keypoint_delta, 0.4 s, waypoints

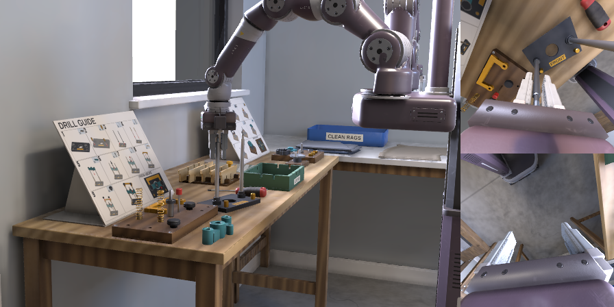R 612 102 2019, 0 100 0, -81 0 59, 94. L -31 250 1646, 0 100 -1, 99 0 16, 22. Base. Camera 407, 0 15 99, 100 -2 0

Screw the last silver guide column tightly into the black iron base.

R500500500 L500500499475501513525501491 B500500500
